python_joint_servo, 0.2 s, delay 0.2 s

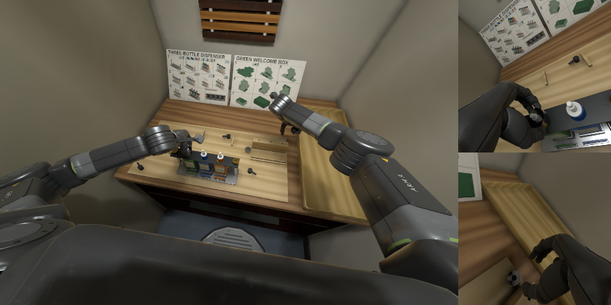R joints 70 12 -85 47 -142 87 -71, 627 -206 115, 2 -1 -100, 37 -93 2, 43, tips 15 18 124, 23 76 126, 7 76 126, -10 40 66, -21 39 59. L joints 37 57 -55 128 26 -83 73, 408 239 169, 1 -2 -100, -98 -20 -1, 27, tips 15 -24 124, 24 -67 125, 6 -66 125, -10 -43 56, -22 -42 51. Torso joints 368. Base. Camera 65 12 689, 56 8 -82, 15 -99 0
right.servo_j([1.230, 0.206, -1.488, 0.815, -2.472, 1.522, -1.234])
right.gripper.move(0.043)
right.move_thumb(0.015, 0.018, 0.124)
right.move_index(0.023, 0.076, 0.126)
right.move_middle(0.007, 0.076, 0.126)
right.move_ring(-0.010, 0.040, 0.066)
right.move_little(-0.021, 0.039, 0.059)
left.servo_j([0.644, 0.999, -0.958, 2.230, 0.462, -1.447, 1.277])
left.gripper.move(0.027)
left.move_thumb(0.015, -0.024, 0.124)
left.move_index(0.024, -0.067, 0.125)
left.move_middle(0.006, -0.066, 0.125)
left.move_ring(-0.010, -0.043, 0.056)
left.move_little(-0.022, -0.042, 0.051)
torso.move(0.368)
base.move(0.000, 0.000, 0.000)

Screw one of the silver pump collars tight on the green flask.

left.servo_j([0.640, 0.999, -0.960, 2.228, 0.457, -1.441, 1.278])
left.gripper.move(0.033)
left.move_thumb(0.015, -0.021, 0.125)
left.move_index(0.024, -0.070, 0.125)
left.move_middle(0.006, -0.070, 0.125)
left.move_little(-0.021, -0.041, 0.051)
